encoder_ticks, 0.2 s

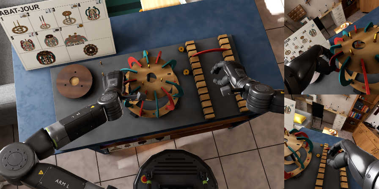R joints 99 45 -104 124 44 -59 102, 469 -75 221, 13 35 -93, 99 -2 13, 16, tips 15 31 124, 24 62 126, 6 62 126, -10 40 66, -21 39 60. L joints 106 69 -123 125 38 -53 89, 458 274 155, 13 -13 -98, -98 -16 -11, 18, tips 15 -31 125, 23 -63 126, 7 -63 125, -10 -40 62, -21 -39 58. Torso joints 324. Base. Camera 138 190 1165, 27 1 -96, 0 -100 -1
3178,2563,870,3458,2543,1373,3209,16,15,31,124,24,62,126,6,62,126,-10,40,66,-21,39,60,3260,2829,654,3470,2484,1444,3066,18,15,-31,125,23,-63,126,7,-63,125,-10,-40,62,-21,-39,58,324,0,0,2048

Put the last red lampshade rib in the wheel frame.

3181,2547,861,3430,2548,1375,3177,14,15,32,124,24,61,126,6,61,126,-10,40,66,-21,39,59,3276,2840,659,3475,2508,1439,3044,18,15,-31,125,23,-63,126,7,-64,125,-10,-39,64,-21,-39,59,324,0,0,2048
